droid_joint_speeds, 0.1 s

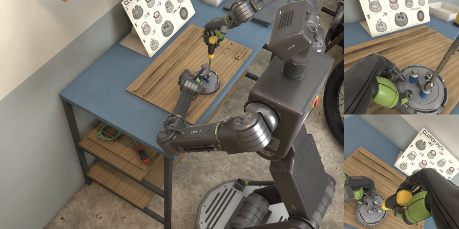R joints 113 63 -104 137 65 -78 80, 403 -210 275, 1 0 -100, 100 -4 1, 23, tips 15 27 124, 21 66 126, 4 65 125, -12 59 122, -28 61 109. L joints 52 11 -84 85 -146 35 -101, 442 -182 57, -21 -61 -76, -94 33 -1, 11, tips 19 -28 124, 17 -63 125, 7 -44 73, -10 -41 65, -21 -39 59. Torso joints 466. Base. Camera -167 980 1434, 34 -53 -78, -84 -55 1

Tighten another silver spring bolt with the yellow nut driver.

[0.00, -0.84, 0.00, -0.30, 0.46, -1.26, 2.21, 0.91, 0.000, 0.000, 0.000, 0.000, 0.000, 0.000, 0.000, 0.000, 0.000, 0.000, 0.000, 0.000, 0.000, 0.000, 0.000, 0.01, 0.00, 0.01, 0.02, 0.00, 0.02, 0.01, 0.86, 0.000, 0.000, 0.000, 0.000, 0.000, 0.000, 0.000, 0.000, 0.000, 0.000, 0.000, 0.000, 0.000, 0.000, 0.000, -0.007, 0.000, 0.000, 0.00]
